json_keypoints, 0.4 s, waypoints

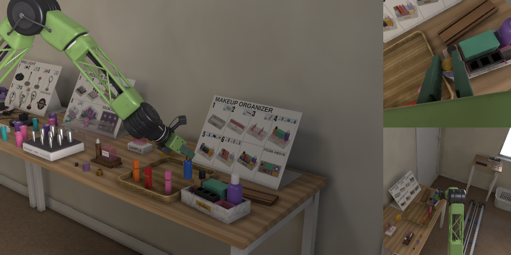R 1021 -7 167, 59 49 -64, 64 -77 0, 17. Base. Camera 1181 -1486 745, -10 95 -31, 99 11 0
{"arm": {"points": [950.5, -65.5, 244.1, 1009.0, 7.7, 166.9, 1033.0, -20.9, 166.9]}, "base": [0.0, 0.0, 0.000]}

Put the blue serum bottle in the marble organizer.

{"arm": {"points": [965.0, -69.4, 217.7, 1029.6, -2.9, 140.8, 1043.1, -19.3, 140.8]}, "base": [0.4, -0.4, 0.000]}
